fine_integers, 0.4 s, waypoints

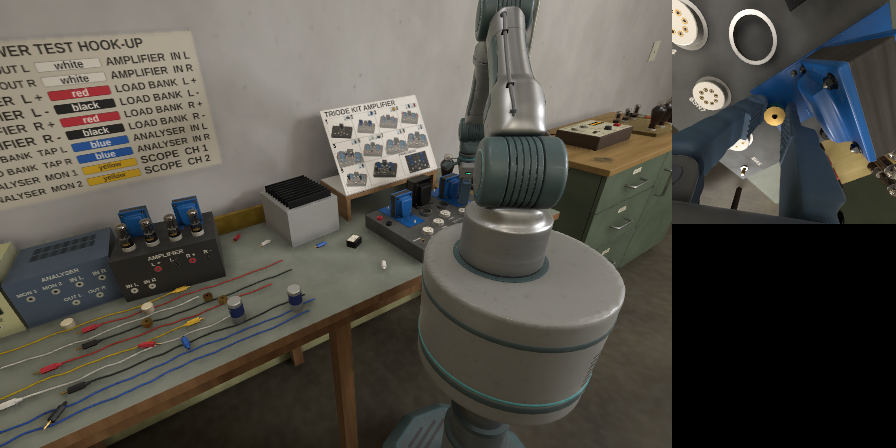R 309 -487 55, 3 -6 -100, 45 -89 7, 22. Base. Camera -122 610 589, 61 -62 -49, -74 -67 -7
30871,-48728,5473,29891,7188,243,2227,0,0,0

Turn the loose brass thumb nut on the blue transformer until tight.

30012,-48703,5520,30183,-5331,-185,1222,1,4,1
